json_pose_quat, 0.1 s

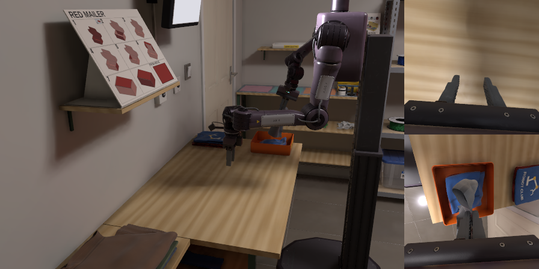R 299 -253 1002, 30 0 -95, 95 1 30, 3. L 448 272 902, 5 0 -100, 1 -100 0, 45. Base. Camera 88 1701 1512, 30 -90 -32, -95 -31 -2
{"right": {"position": [0.299, -0.253, 1.002], "rotation": [0.108, 0.697, 0.701, 0.109], "gripper": 0.003}, "left": {"position": [0.448, 0.272, 0.902], "rotation": [0.001, 1.000, 0.005, 0.026], "gripper": 0.045}, "base": [0.000, 0.000, 0.000]}

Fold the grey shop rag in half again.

{"right": {"position": [0.297, -0.254, 1.003], "rotation": [0.109, 0.697, 0.701, 0.110], "gripper": 0.000}, "left": {"position": [0.446, 0.272, 0.902], "rotation": [0.001, 1.000, 0.005, 0.027]}}
